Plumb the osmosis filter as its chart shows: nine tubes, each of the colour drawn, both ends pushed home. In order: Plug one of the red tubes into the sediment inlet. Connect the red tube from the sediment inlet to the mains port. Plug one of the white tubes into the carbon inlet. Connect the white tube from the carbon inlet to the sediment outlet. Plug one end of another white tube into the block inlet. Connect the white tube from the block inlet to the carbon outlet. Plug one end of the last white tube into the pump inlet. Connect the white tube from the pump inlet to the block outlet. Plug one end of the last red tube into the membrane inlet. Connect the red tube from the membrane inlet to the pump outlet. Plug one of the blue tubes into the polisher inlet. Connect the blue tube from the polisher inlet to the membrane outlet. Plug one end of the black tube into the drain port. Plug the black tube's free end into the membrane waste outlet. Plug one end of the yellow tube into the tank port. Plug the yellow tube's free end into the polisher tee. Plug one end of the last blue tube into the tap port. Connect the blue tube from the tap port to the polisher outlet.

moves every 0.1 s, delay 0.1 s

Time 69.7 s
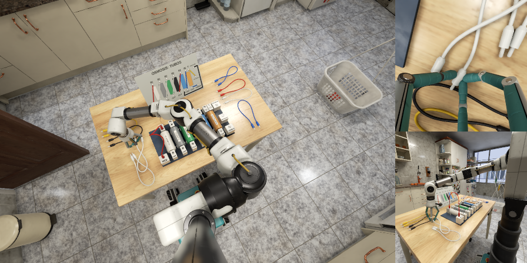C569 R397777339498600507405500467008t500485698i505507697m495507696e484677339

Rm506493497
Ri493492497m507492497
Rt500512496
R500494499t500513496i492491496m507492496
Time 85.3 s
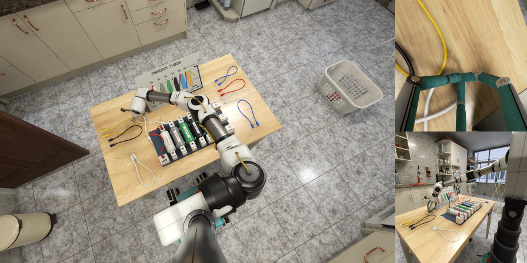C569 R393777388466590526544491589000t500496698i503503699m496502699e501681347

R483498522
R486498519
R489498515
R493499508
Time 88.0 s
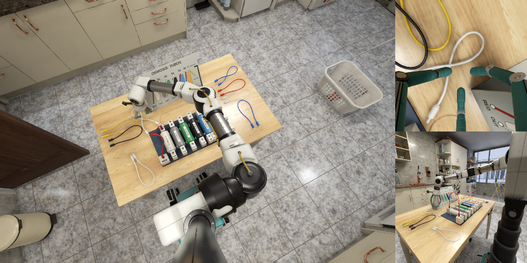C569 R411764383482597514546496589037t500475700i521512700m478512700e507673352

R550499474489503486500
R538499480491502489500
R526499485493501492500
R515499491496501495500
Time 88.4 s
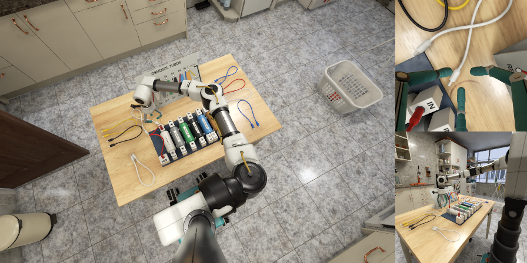C569 R428764374497600503548499588036t500476700i521512700m479512699e515671355

R506499495
hold
hold
hold
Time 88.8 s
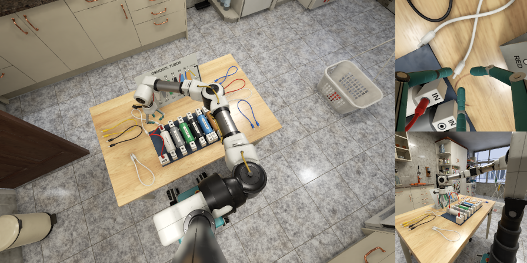C569 R431764372500600500549500587036t500476700i521512700m479512699e516671355

hold
hold
hold
R499499499
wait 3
R499507500499500498500
R498514501498500497500
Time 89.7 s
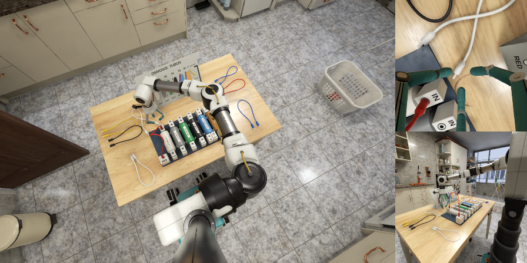C569 R430764373500600500549500587036t500476700i521512700m479512699e516671355

R497522501497500495500
R497525501497500494500
R498523500
R499519500499500497500
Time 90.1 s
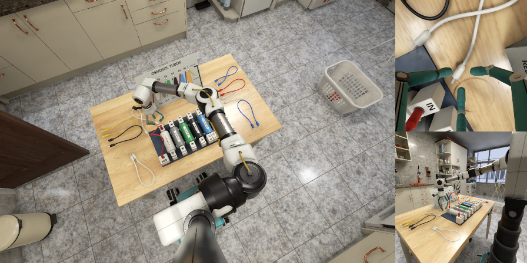C569 R430772373505600497549500587036t500476700i521512700m479512699e510675353

R500513499
R500508499
R500504499
R500501499
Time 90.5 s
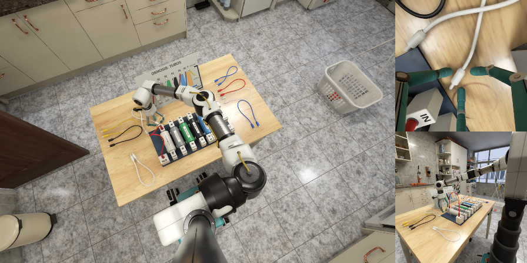C569 R430777373507600496549500587036t500476700i521512700m479512699e507678350

hold
Rt500503500i498499500m502498500
Rt500505500i496497500m504497500
Rt500505500m504497500
Rt500505500i496498500m504498500
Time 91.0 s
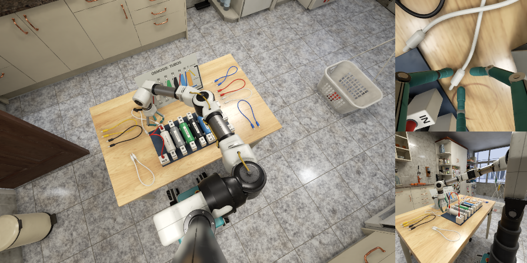C569 R430777373507600496549500587031t500479700i520512699m481511699e507678351

Rt500505500i496498500m504498500
Rt500505500i496498500m504498500
Rt500501500i496498500m504497500
Rt500499500i496498500m500499500
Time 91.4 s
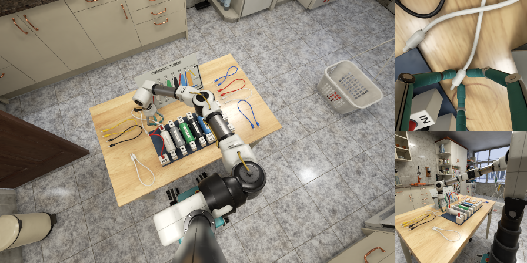C569 R430777373507600496549500587021t500484700i515509699m485509700e507678350

Rt500503499i499499499m502498499
Rt500510497i493495497m508495497
Rt500517494i486491494m517490493
Rt500519493i481488491m520487491
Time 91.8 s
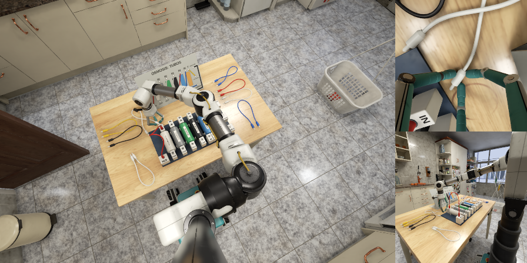C569 R430777373507600496549500587018t500484700i513508699m487508699e507678350

Ri482487492m514488494
Ri484485492m506488496
Rt500517494i489486494m502487497
Ri491485495m502487497
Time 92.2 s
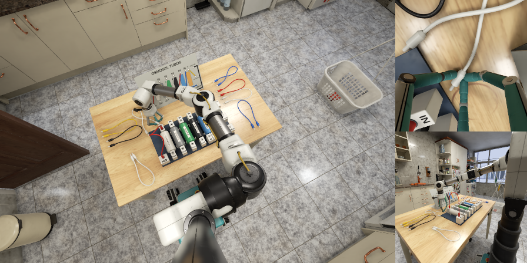C569 R430777373507600496549500587008t500486699i506508697m497507696e507678350

hold
Ri493485495m502487497
hold
Rt500509497i496492498m501494499
Rt500501500i500501500m500501500
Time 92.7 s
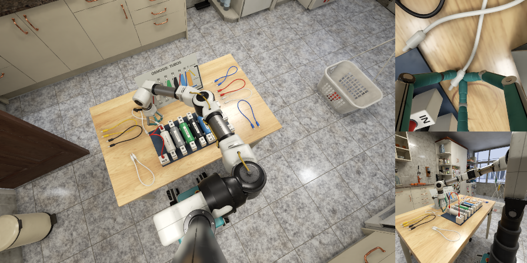C569 R430777373507600496549500587008t500485699i506507697m497506696e507678351

Rt500499500i501501500m499501500
Rt500499500i501501500m498501500
Rt500498500i502500500m498500500
Rt500498500i503501500m497501500
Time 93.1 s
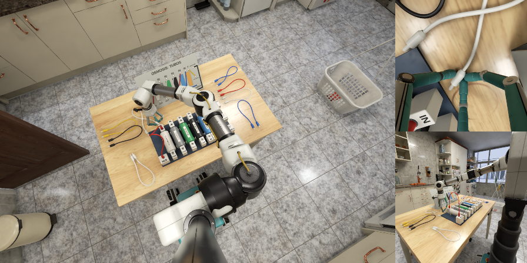C569 R430777373507600496549500587012t500483699i507509697m496508697e507678351

Rt500492500i511504501m488505502
Ri511504501m487504502
Rt500496500i509502501m489503502
Rm494501501
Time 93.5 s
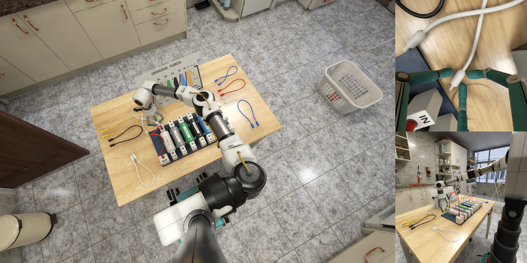C569 R430777373507600496549500587029t500476699i516512698m486511698e507678350

R500495499i502500501
R500488499
R500485499
R500488499
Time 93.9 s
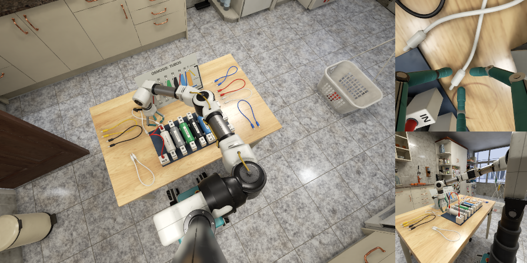C569 R430776373507600496549500587035t500476699i521512699m480512699e507678351

Rm499500501
hold
hold
R500504498500501500500
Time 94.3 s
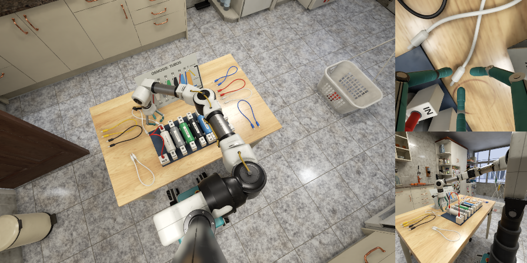C569 R430773373507600496549500587036t500476699i521512699m479512700e507676351

R500509498500503500500
R501511498
R501509499
R500505499
